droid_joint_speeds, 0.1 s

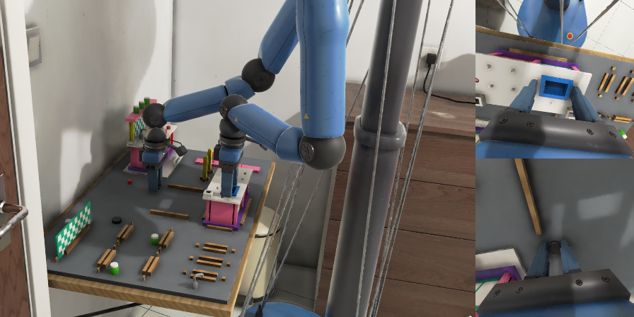R joints -20 19 54 0 -73 20, 501 -63 785, 0 0 -100, 0 100 0, 25. L joints -44 -19 113 0 -95 43, 252 52 874, 0 0 -100, 0 100 0, 67. Torso joints 801. Base. Camera 36 1354 1536, 14 -91 -40, -98 -18 7

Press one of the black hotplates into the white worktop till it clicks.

[-0.02, -0.03, 0.08, 0.00, -0.05, 0.02, 0.99, 0.00, 0.00, 0.23, 0.00, -0.23, 0.00, 0.57, 0.000, 0.000, 0.000, 0.00]
